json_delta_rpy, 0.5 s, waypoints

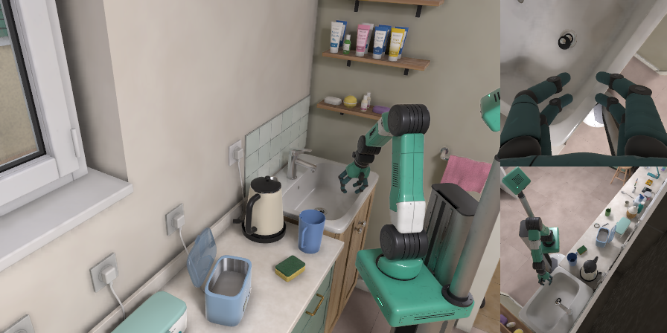R 55 -443 219, 4 -32 -95, -100 7 -7, 35, tips 18 -26 147, 18 25 147, -18 25 147, -18 -25 146. Camera 739 940 1099, -16 -87 -47, -99 16 2

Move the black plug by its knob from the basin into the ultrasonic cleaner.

{"arm": {"position": {"x": 67.6, "y": -94.5, "z": -141.2}, "thumb": {"thumb_x": 0.0, "thumb_y": -0.2, "thumb_z": 0.0}, "index": {"index_x": 0.0, "index_y": 0.3, "index_z": 0.1}, "middle": {"middle_x": 0.0, "middle_y": 0.3, "middle_z": 0.1}, "ring": {"ring_x": 0.0, "ring_y": -0.4, "ring_z": 0.1}}}
